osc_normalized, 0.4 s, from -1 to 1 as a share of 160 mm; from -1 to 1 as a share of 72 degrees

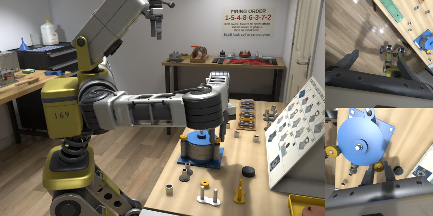R 432 -160 922, 0 1 -100, 100 6 0, 27. L 339 340 1229, 0 0 -100, 0 -100 0, 110. Base. Camera 54 -972 1366, 21 91 -35, 97 -24 -3

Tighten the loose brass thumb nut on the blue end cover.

[-0.003, 0.002, -0.001, 0.000, 0.003, -0.697, 1.00, 0.000, 0.000, 0.000, 0.000, 0.000, 0.000, -1.00, 0.000, 0.000, 0.000]
